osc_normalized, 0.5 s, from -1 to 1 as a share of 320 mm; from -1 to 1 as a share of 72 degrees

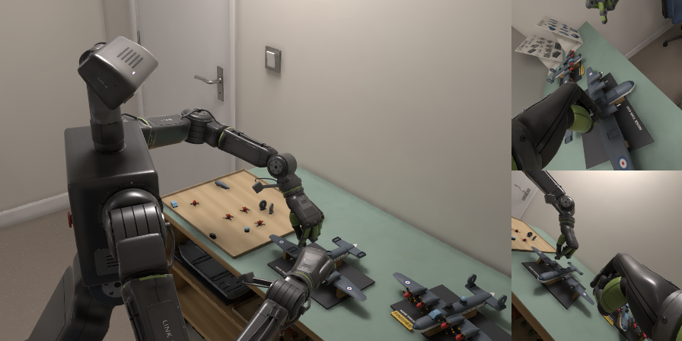R 440 -135 159, 45 47 -76, 55 53 65, 0, tips 21 44 80, 18 48 124, 6 44 74, -10 40 66, -22 38 59. L 503 85 85, 1 -3 -100, -36 93 -3, 0, tips 9 -45 121, 18 -42 122, 6 -44 71, -10 -40 64, -21 -39 57. Base. Camera -28 -1123 969, 28 85 -45, 95 -31 1

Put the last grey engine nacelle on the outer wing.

[0.000, 0.000, 0.000, 0.000, 0.000, 0.000, 1.00, 0.000, 0.000, 0.000, 0.000, 0.000, 0.000, 0.000, 0.000, 0.000, 0.000, 0.000, 0.000, 0.000, 0.000, 0.000, 0.001, 0.002, 0.045, 0.000, 0.000, 0.000, 0.61, -0.013, 0.116, 0.030, -0.017, -0.131, 0.036, 0.000, 0.000, 0.010, 0.000, 0.000, 0.005, 0.000, 0.000, 0.004, 0.000, 0.000, 0.000]
